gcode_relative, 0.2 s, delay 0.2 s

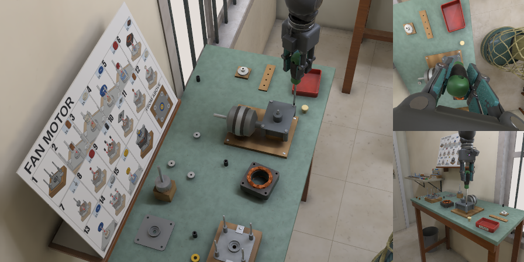R 616 -165 244, 0 0 -100, -89 45 0, 31. Camera 446 786 1278, 27 -53 -80, -93 -34 -9

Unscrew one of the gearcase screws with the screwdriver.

G91 G1 X0.5 Y0.3 Z0.0 A0.4 B0.4 C22.1 S19.7
